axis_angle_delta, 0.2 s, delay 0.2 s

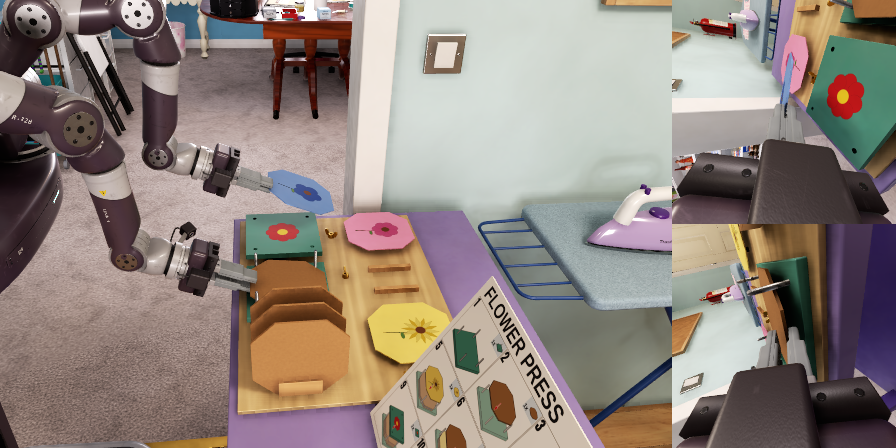R 481 35 44, 93 3 -38, -38 -1 -93, 13. L 516 229 146, 93 3 -37, -37 -1 -93, 2. Base. Camera 539 -850 739, 10 84 -54, 99 -10 4

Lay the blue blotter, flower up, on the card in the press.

right position: -2.0 -0.4 0.3; rotation: -0.96 -0.21 0.16 1.8
left position: 0.0 0.0 0.0; gripper: 0.0
base: 0.0 0.0 0.0
